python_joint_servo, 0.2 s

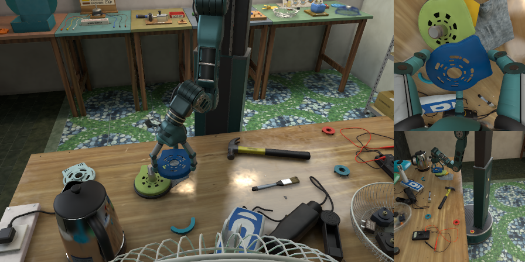R joints -4 6 123 -27 -99 -146, 423 -25 117, -2 1 -100, -74 67 3, 121, tips 0 -70 153, 59 34 153, -60 34 153. Torso joints 664. Base. Camera 1096 266 766, -77 -24 -59, -30 95 0
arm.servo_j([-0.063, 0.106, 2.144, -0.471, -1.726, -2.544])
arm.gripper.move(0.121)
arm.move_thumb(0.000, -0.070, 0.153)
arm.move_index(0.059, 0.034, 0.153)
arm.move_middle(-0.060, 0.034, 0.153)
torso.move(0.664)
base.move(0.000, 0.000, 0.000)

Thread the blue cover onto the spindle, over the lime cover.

arm.servo_j([0.106, 0.156, 2.107, -0.380, -1.684, -2.681])
arm.gripper.move(0.107)
arm.move_thumb(0.000, -0.059, 0.154)
arm.move_index(0.045, 0.026, 0.154)
arm.move_middle(-0.045, 0.026, 0.154)
